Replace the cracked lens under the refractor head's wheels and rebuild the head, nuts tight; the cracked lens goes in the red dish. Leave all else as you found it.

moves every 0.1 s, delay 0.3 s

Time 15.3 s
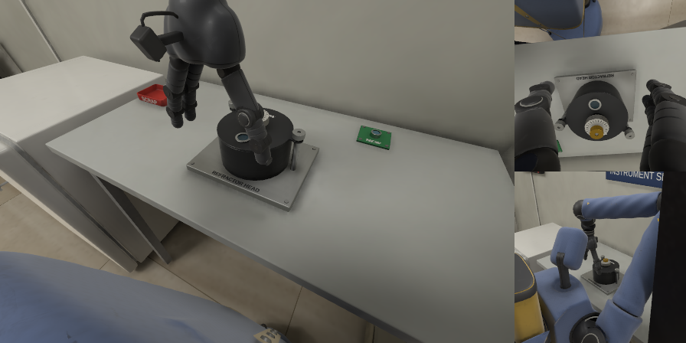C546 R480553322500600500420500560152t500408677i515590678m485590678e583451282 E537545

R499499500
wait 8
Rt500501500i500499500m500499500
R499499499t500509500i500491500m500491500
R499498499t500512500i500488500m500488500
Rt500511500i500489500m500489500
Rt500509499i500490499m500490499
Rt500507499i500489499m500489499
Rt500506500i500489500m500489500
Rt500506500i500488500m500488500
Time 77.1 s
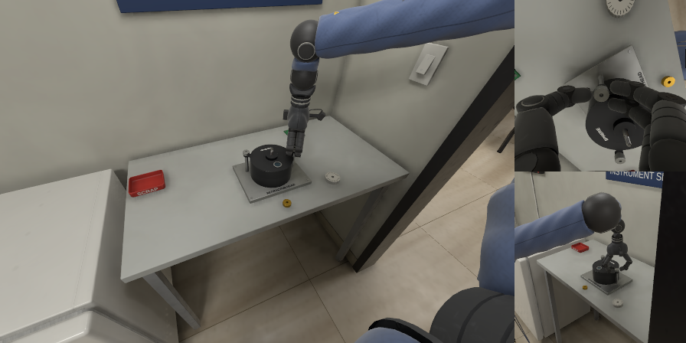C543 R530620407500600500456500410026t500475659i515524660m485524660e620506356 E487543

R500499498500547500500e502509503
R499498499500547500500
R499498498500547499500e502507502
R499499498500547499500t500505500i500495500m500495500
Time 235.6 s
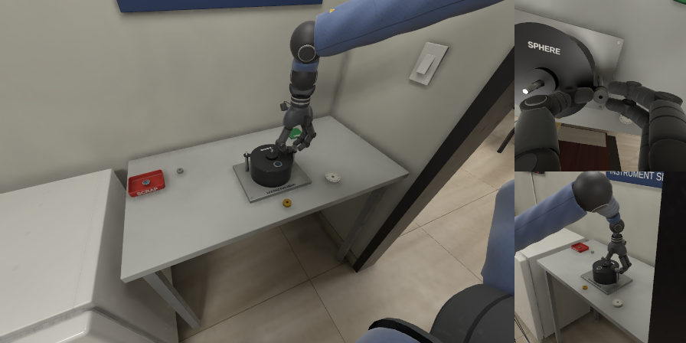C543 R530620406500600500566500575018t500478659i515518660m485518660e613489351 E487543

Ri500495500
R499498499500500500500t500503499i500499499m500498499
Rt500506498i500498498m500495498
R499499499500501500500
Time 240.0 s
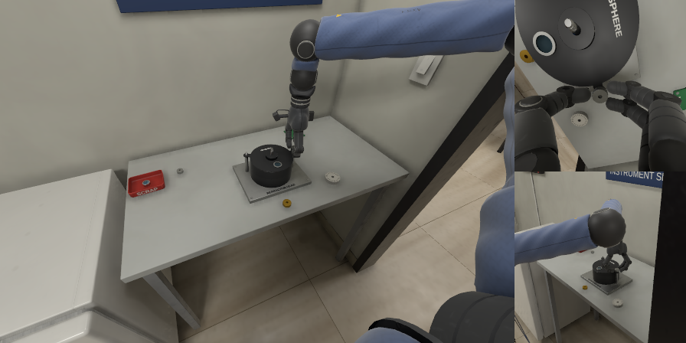C543 R530620406500600500498500600027t500473659i515523660m485523660e624516358 E487543

R500499499500466500500e500498499
R500498499500456500500
R499498498500454500500e499496499
R499499499500453500500
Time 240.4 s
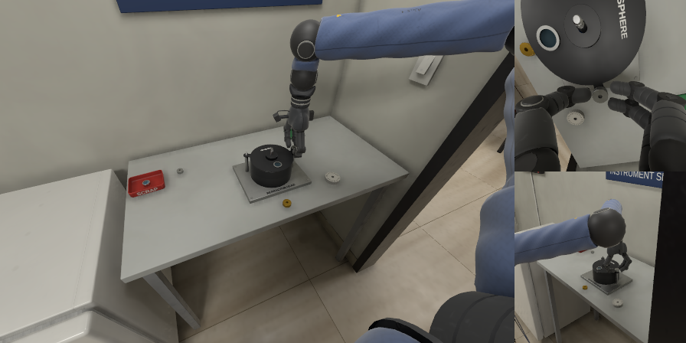C543 R530621406500600500474500596026t500475659i515524660m485524660e624516358 E487543

R499498499500453500500e499496499
R500498499500453500500
R500498499499453500500e498495499
R500499499499454500500
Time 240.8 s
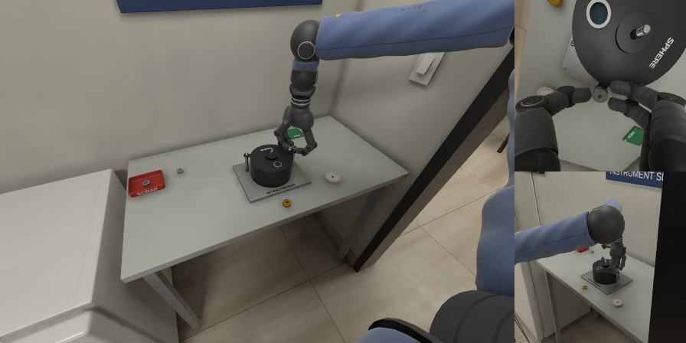C543 R530620406500600500412500548026t500475659i515524660m485524660e623513357 E487543

R499498500500454500500e498495499
R499498500500453500500
R499498499500453500500e498495499
R499499499500453500500
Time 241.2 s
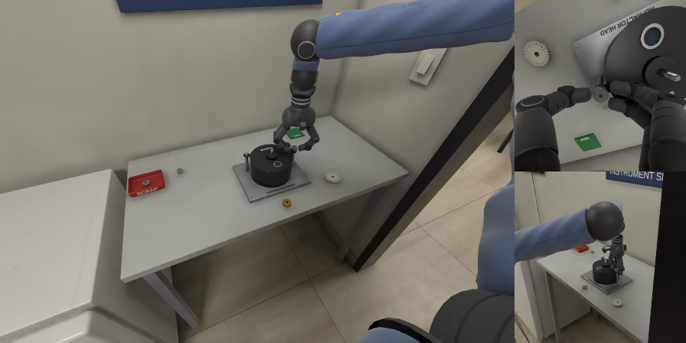C543 R530620406500600500402500479026t500475659i515524660m485524660e622510356 E487543

R499498499500453500500e498494499
R499498499500453500500
R499498499500454500500e498494499
R499499499500454500500
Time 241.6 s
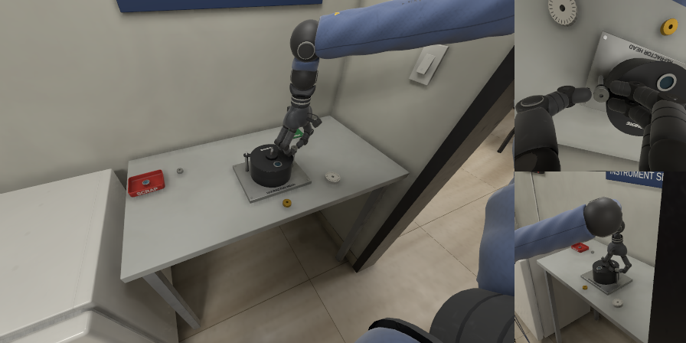C543 R530620406500600500433500426026t500475659i515524660m485524660e621507356 E487543

R498498499500453500500e497494499
R499499498500453500500
R499498498500453500500e497494498
R499498499499454500500
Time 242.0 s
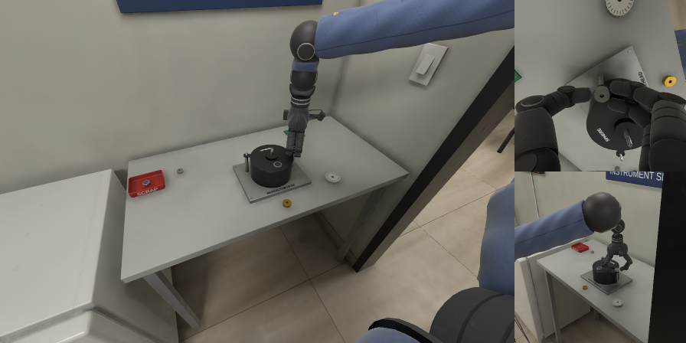C543 R530621407500600500507500400026t500475659i515524660m485524660e620504355 E487543

R499498499500454500500
R499498499500453500500e498493498
R499499498500453500500
R499498498500453500500e496493499
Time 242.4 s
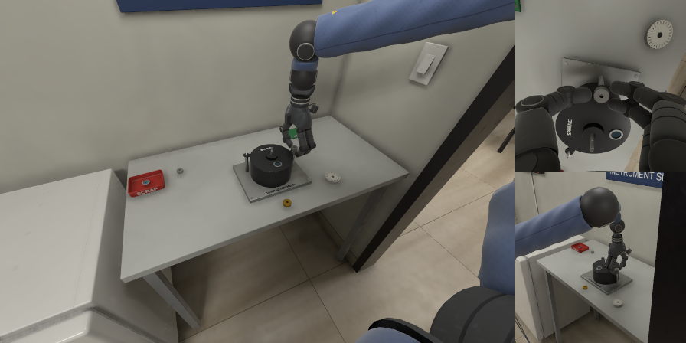C543 R530620406500600500570500429026t500475659i515524660m485524660e619501354 E487543

R499498498500453500500
R499498499499453500500e496492498
R500499498499454500500t500506500i500495500m500495500
R500498499500454500500
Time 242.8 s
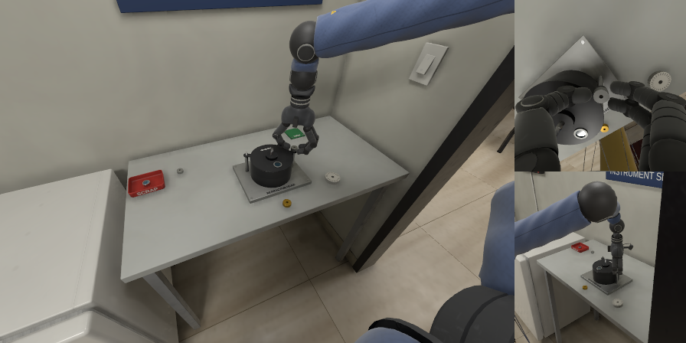C543 R530620406500600500599500484026t500475659i515524660m485524660e617497353 E487543

R499498499500453500500t500506500m500495500e496492498
R500499498500452500500t500499499i500495500m500495499
R500498498500452500500i500495500m500495500e496492497
R501498499500464500500m500499500
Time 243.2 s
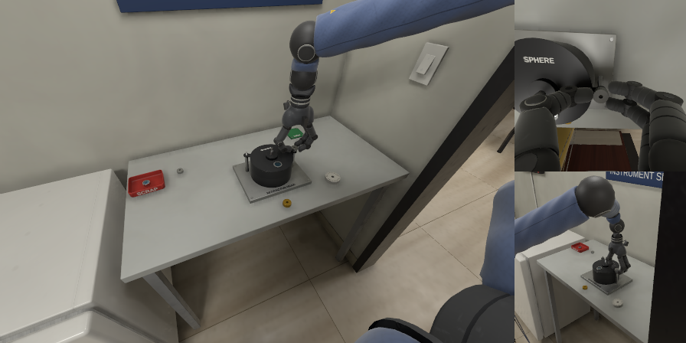C543 R530620406500600500585500553018t500479659i515520660m485519660e614493352 E487543

R500498500500484500500i500495500m500501500
R499499499t500501500i500499500m500499500
Rt500505498i500498498m500496498
Rt500507497i500497498m500494498
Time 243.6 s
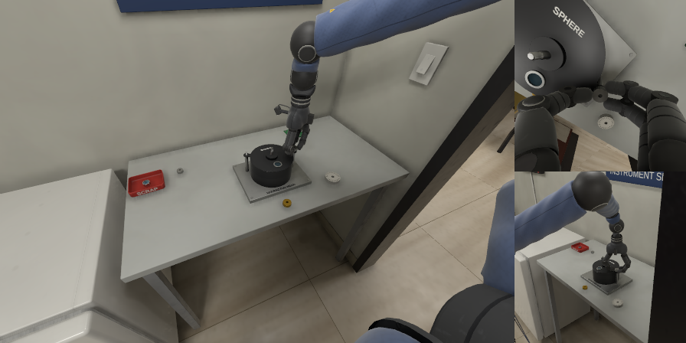C543 R530620406500600500548500587017t500477659i515515660m485517660e613489351 E487543

R499499499500513500500t500505498i500498498m500496498e506511504
R499499499500532500500t500505498i500497499m500496498
R499499499500543500500t500506498m500495498
R499498499501547500500t500507497i500496498m500494497
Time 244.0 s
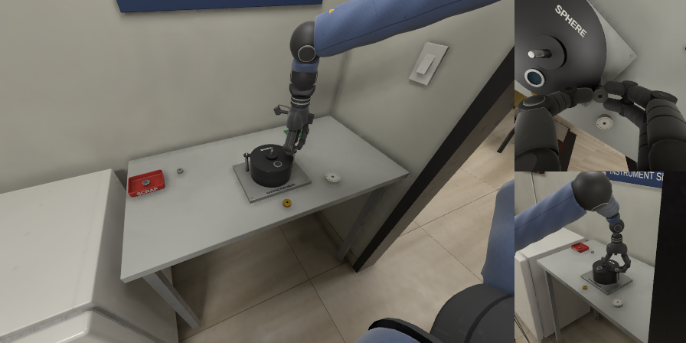C543 R530620406500600500561500579014t500479658i515515659m485516660e614491352 E487543

R499498499501547500500i500495497e505511503
R499499500500547500500t500507496m500493497
R499499500500547500500
R499498500500547500500i500495498e504509503
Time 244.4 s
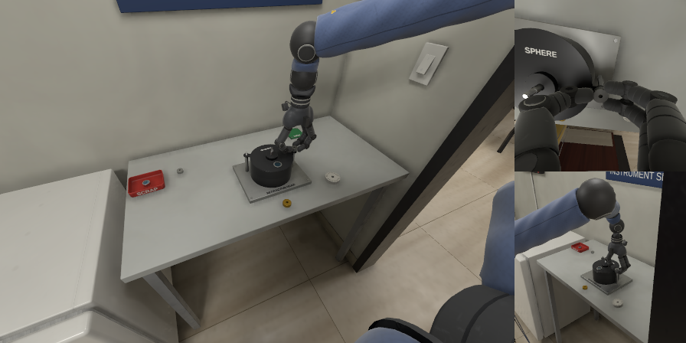C543 R530620406500600500595500530013t500479658i515515659m485516660e617496353 E487543

R499498500501547500500
R499498499501547499500
R499498500500547500500e503510503
R499499500500547500500
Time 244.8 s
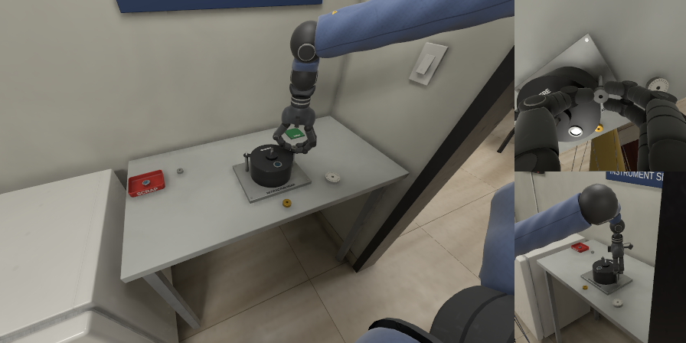C543 R530621406500600500588500452013t500480658i515514659m485516660e618500354 E487543

R499498499501547500500
R499498500501547500500e502509503
R499498499500546500500
R499498499500547500500
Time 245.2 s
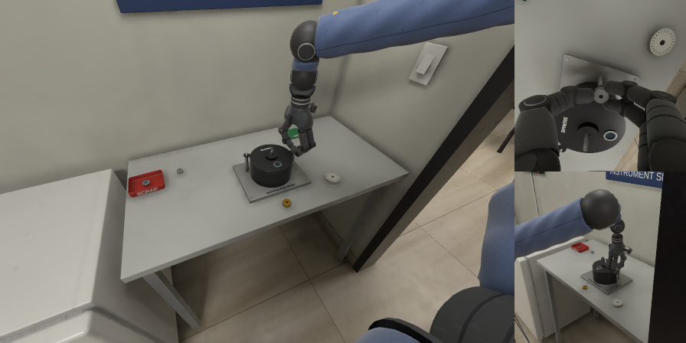C543 R530620406500600500543500410013t500480658i515514659m485516660e620504355 E487543

R499498500500547499500e501508503
R499498499500546499500
R499498499501547500500e502507502
R499498500501547500500
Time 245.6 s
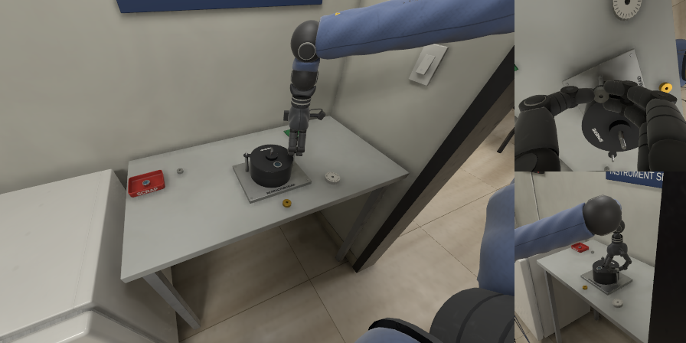C543 R530620406500600500473500404013t500480658i515514659m485516660e621507356 E487543

R499498499500547500500
R499499499500547500500e501508502
R499498500500547499500
R499498499500546499500
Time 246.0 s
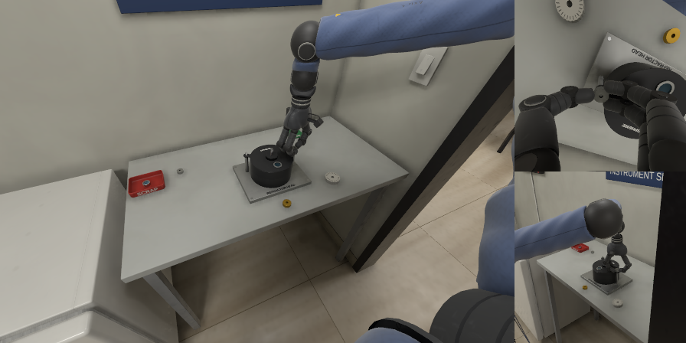C543 R530621406499600500412499453013t500480658i515514659m485516660e623511357 E487543

R498498499501547500500e501507502
R499498499501547500500
R499498499500547500500e501507502
R499498499500547500500
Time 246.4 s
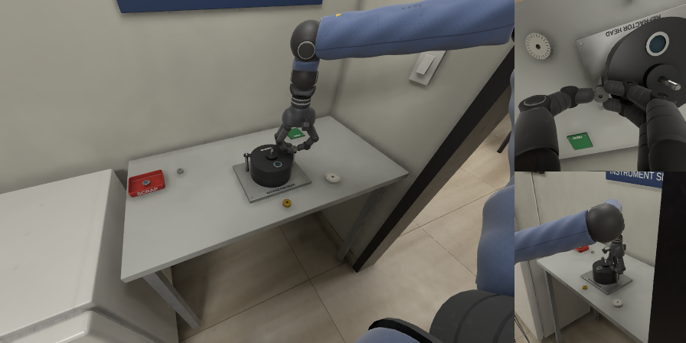C543 R530620406500600500402500521013t500479658i515514659m485515660e623513357 E487543

R499498499500546500500e499502501
R499498499500545500500t500507498e498498500
R499498499500545499500t500503499i500498499m500497499
R499498499500546500500t500500499i500501500m500500501e500506502
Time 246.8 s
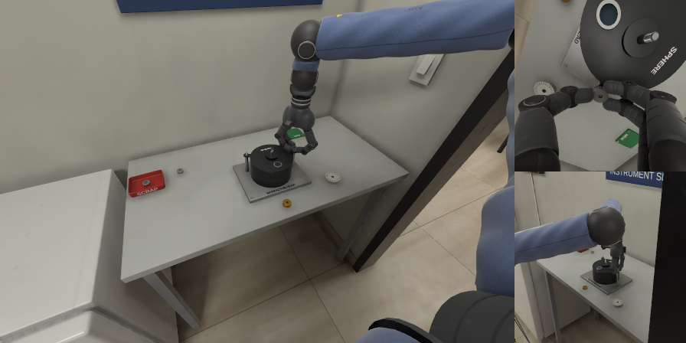C543 R530621406500600500433500574013t500479658i515514659m485515660e624515357 E487543

R499499499501540500500t500498499i500502500m500502500
R499499499501521500500t500497499i500503500m500503499
R499499499500506500500t500497500i500504500m500504499
Rt500496500i500508500m500507499
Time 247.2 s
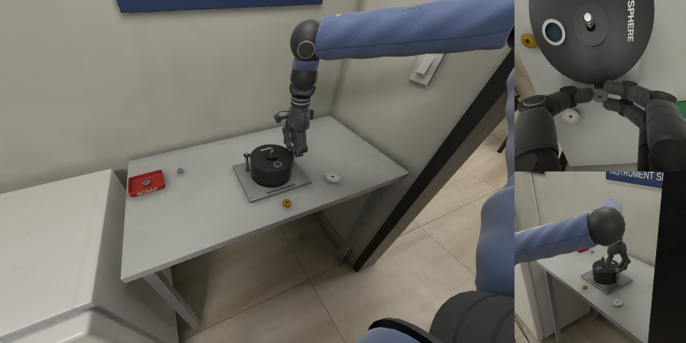C543 R530621406500600500496500600016t500477658i515515659m485517660e624515358 E487543

R499498498m500506500
Rt500500501
R500498499500492500500i500502501
R500499499500474500500e498498500
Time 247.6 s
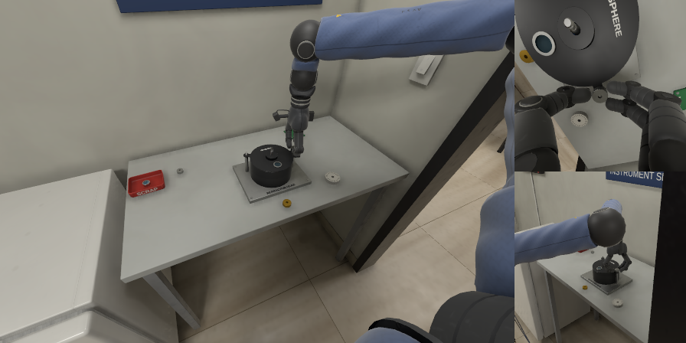C543 R530621406500600500498500600026t500473658i515522659m485522659e624516358 E487543

R500499499500460500500
R499498499500454500500e499496499
R499498499500453500500
R499498499500453500500e499495499
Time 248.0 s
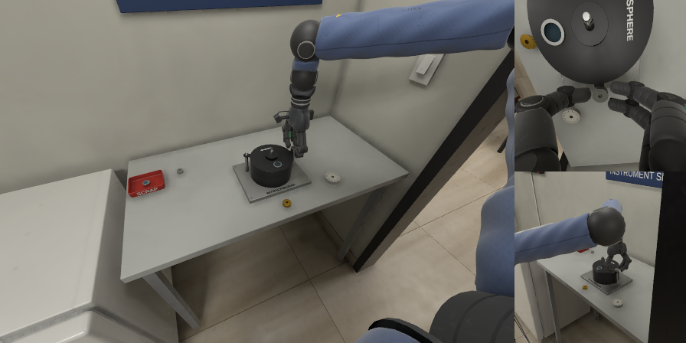C543 R530621406500600500464500593027t500474659i515524660m485524660e624515357 E487543

R500499499500453500500
R500498499499453500500e498495499
R499498499499453500500
R499498499500454500500e498495499
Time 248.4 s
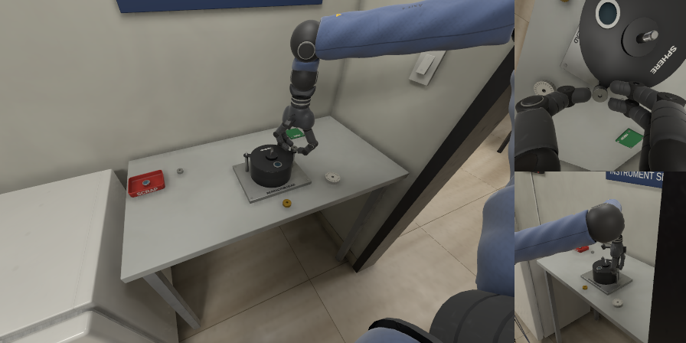C543 R530621406500600500412500547027t500475659i515524660m485524660e623512357 E487543

R500499499500453500500
R499498500500453500500e498495499
R499498500500453500500
R499498499500453500500e498494499
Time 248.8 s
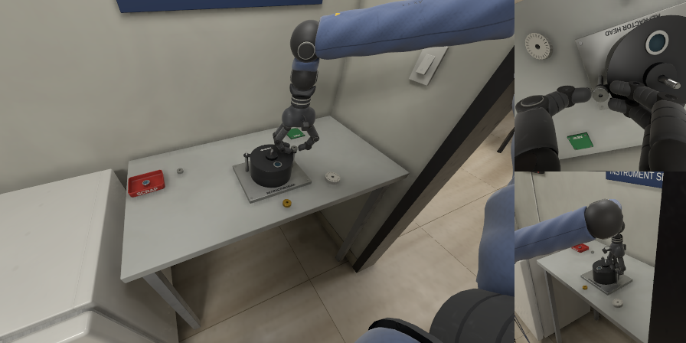C543 R530621406500600500405500469027t500475659i515524660m485524660e622509356 E487543

R499499499500454500500
R499499499500453500500e498493498
R499498499500453500500
R499497499500454500500
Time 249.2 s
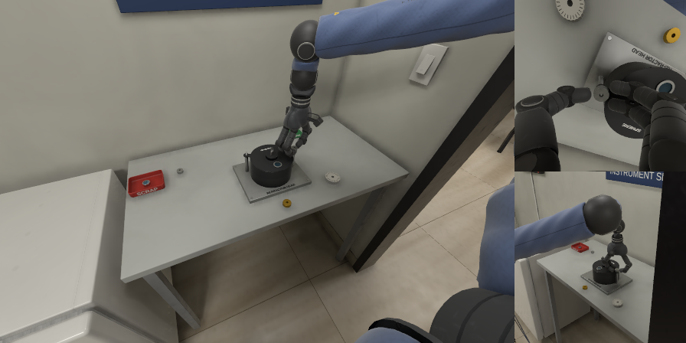C543 R530621407500600500449500414027t500475659i515524660m485524660e621506356 E487543

R499498499500454500500e497495499
R499499499500453500500
R499499498500453500500e497494499
R499498498500453500500
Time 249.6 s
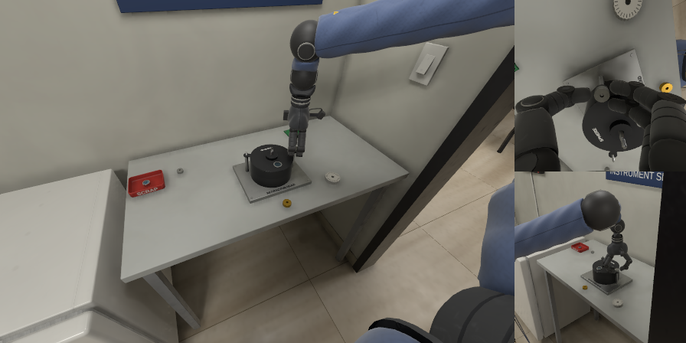C543 R530620407500600500517500402027t500475659i515524660m485524660e619502355 E487543

R499498499500454500500e496493499
R499499499499454500500
R499498498499453500500
R499498498500453500500e497492497
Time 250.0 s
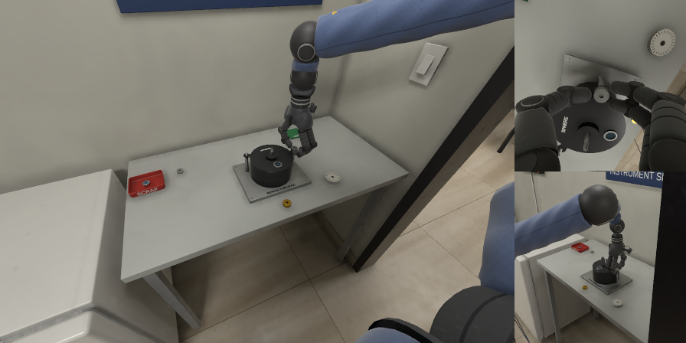C543 R530621407500600500578500437027t500475659i515524660m485524660e618499354 E487543

R499498498500453500500
R499498498500453500500t500502500i500498500m500499501
R499498499500453501500t500506500i500495500m500496501e495493498
R500498499500452500500i500495500
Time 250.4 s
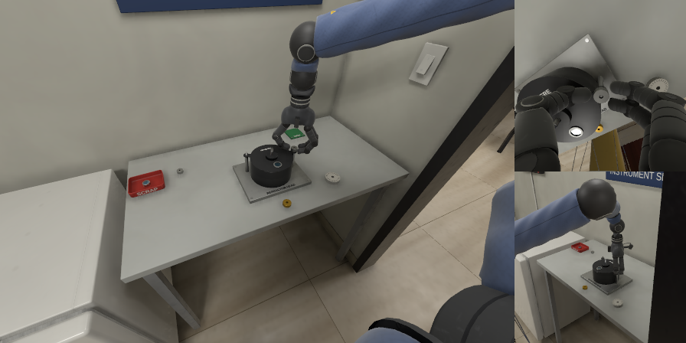C543 R530621406500600500600500494027t500475659i515524660m485524660e615495353 E487543

R500498498500451500500i500495500m500495500
R500499498500451500500t500498500i500495500m500494500e495492498
R500498499500459500500i500495500m500494500
R501498499500478500500t500498499i500495500m500498500
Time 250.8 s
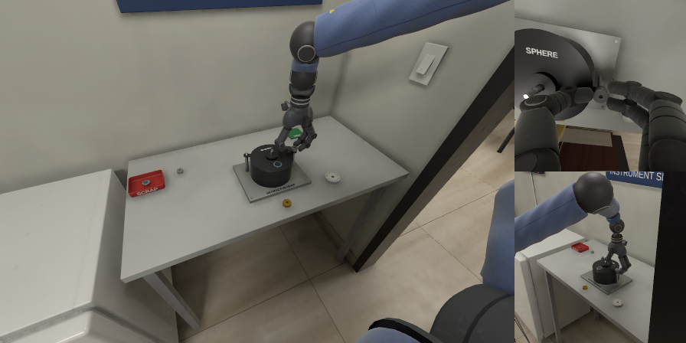C543 R530620406500600500578500563018t500479659i515519660m485520661e614491351 E487543

Ri500495500m500501499
R499499499t500504499i500498499m500498499
Rt500510496i500495497m500493497
Rt500511495i500494496m500492497
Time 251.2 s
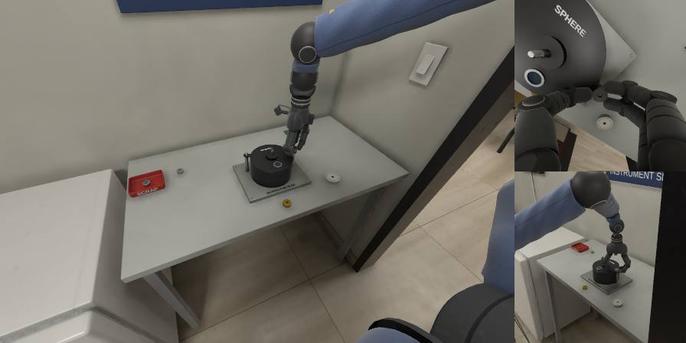C543 R530620406500600500549500587017t500476659i515514661m485516660e613488351 E487543

R499498499500501500500
R498498499500516500500t500510494i500492495m500492496e512524508
R498498499500536500500t500512494i500491495m500491496e520541513
R499499500500547500500t500513493i500489494m500489494
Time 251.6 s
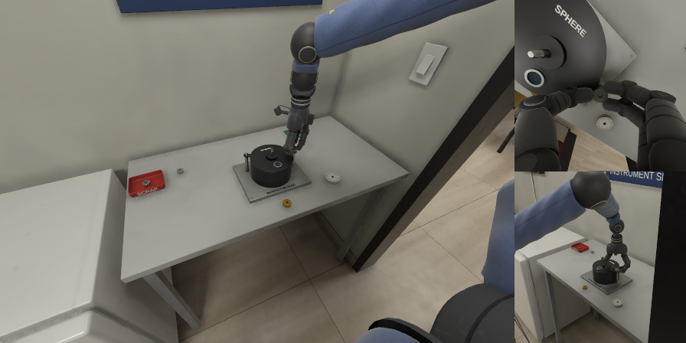C543 R530621406500600500552500585013t500479658i515514660m485514660e612488351 E487543

R499498500500549500500t500514492i500488493m500488493
R498498500500549499500t500515492
R498498500500549499500e504510503
R499498500501549500500m500488494e503504500
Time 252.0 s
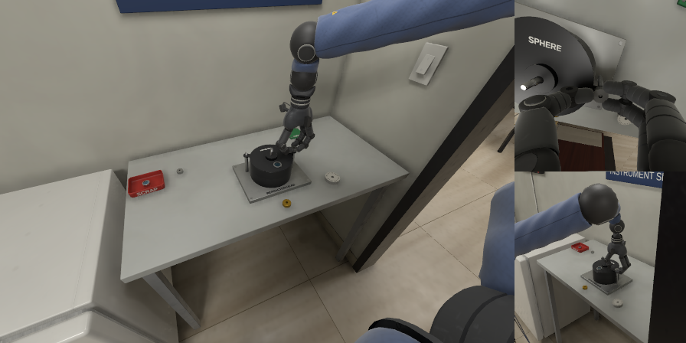C543 R530621406500600500591500542012t500479658i515513659m485514659e618500354 E487543

R499498500501547500500e501501500
R499497500500546500500
R499498500500547500500
R499498500501548499500e502509503
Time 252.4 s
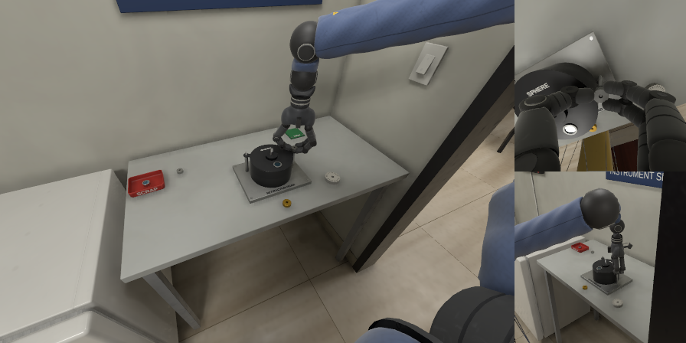C543 R530621406500600500596500471011t500480658i515513659m485514659e619502355 E487543

R499498500501548499500
R499498500500549500500e502508502
R499498500500549500500
R499498500501550500500
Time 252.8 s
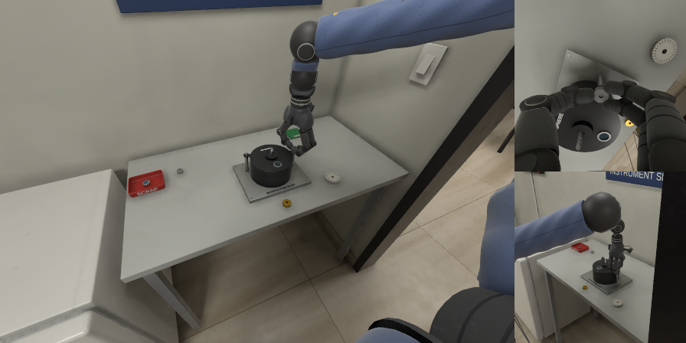C543 R530621406500600500546500411011t500480658i515514659m485514659e620506356 E487543

R499498500501549500500e503508502
R499498499500549500500
R499498499500549499500
R499498499500550499500e502508502
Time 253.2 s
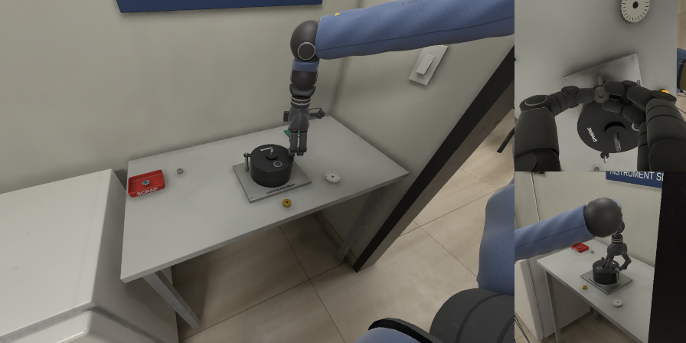C543 R530621406500600500474500403011t500480658i515514660m485514659e622509356 E487543

R499498499500549500500
R499497499501542500500e499496499
R499497500501533499500m500487493e496488498
R498497500500523499500
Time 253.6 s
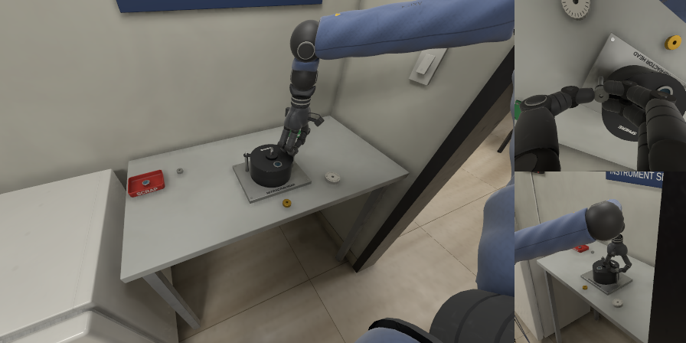C543 R530620406500600500421499438011t500480658i515513659m485515659e623512357 E487543

R498497501500515500500
R500499499500495500500
Ri500491495m500485492
hold
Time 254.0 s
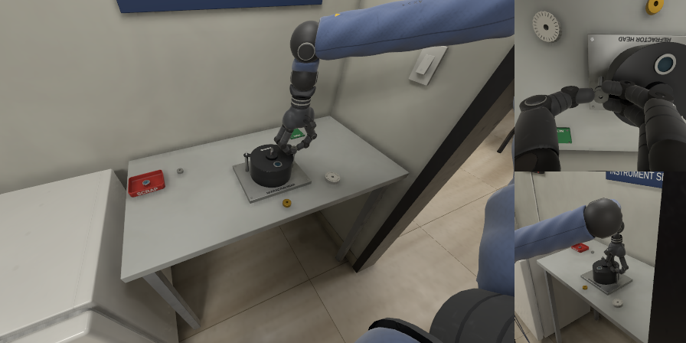C543 R530621406500600500405500469010t500480658i515511659m485516660e622509356 E487543

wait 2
Rt500508496i500495497m500491496
R499497500t500501499i500499499m500498499
R499488500t500499500i500501500m500501500e498487496
R499476500t500498500i500502500m500502500e495474491
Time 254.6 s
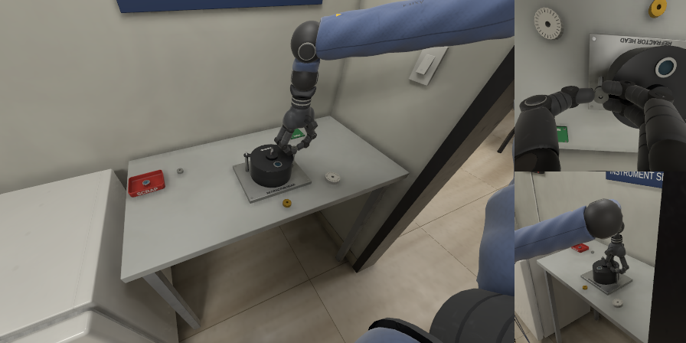C543 R530621406500600500408500461010t500480658i515511659m485515659e622509356 E487543

R495458499t500496500i500502498m500502499e495471489
R487442498500499501500t500494500i500506495m500502496
R475453497500494500500t500495500i500510498m500506499e485485501
R462473499499487500500i500510500m500506500e472490511
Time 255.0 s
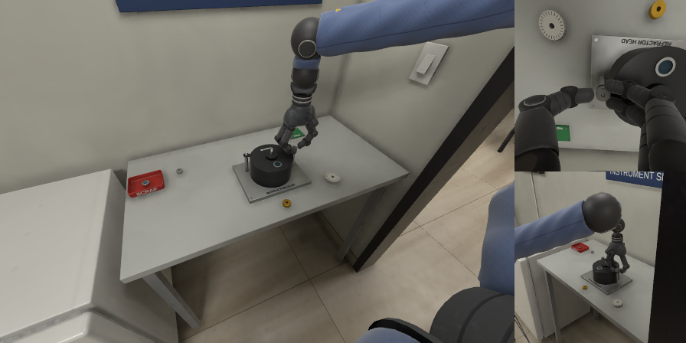C543 R530613405500600500408500462016t500478658i515515661m485519661e620501352 E487543

R453490500499480500500i500506501e463491516
R448501499500476500500e459493518
R448509497500474500500e458498518
R450512495500474500500e459501518
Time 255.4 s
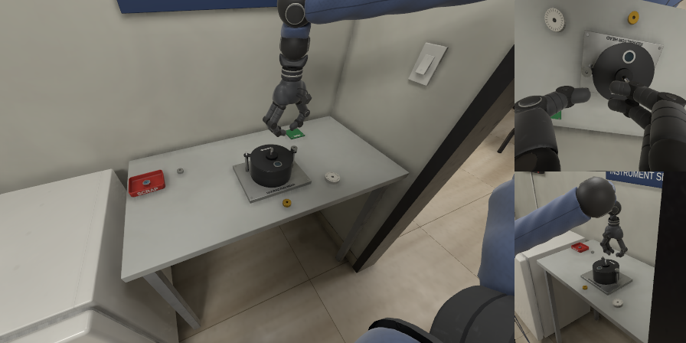C543 R515600406500600500416500445029t500473658i515525659m485525660e609494356 E487543

R451516496500474501500e459504517
R451518497500474501500e459505516
R452521497500474501500e458507516
R452520497500473501500e457507514
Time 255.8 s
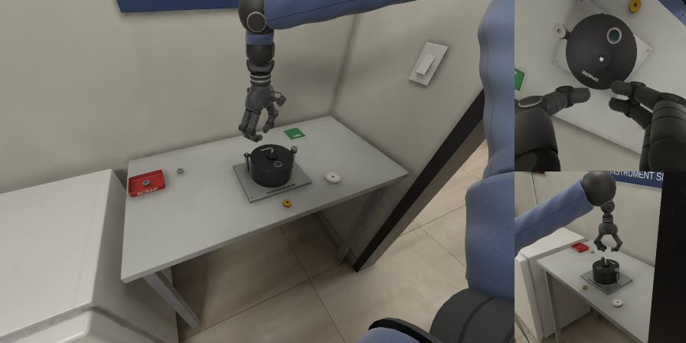C543 R494605405501600500444500417030t500473658i515525660m485525660e590492363 E487543

R453520497501474501500e456509513
R452521497501474501500e455509511
R451520497501474501500
R452520497500474501500
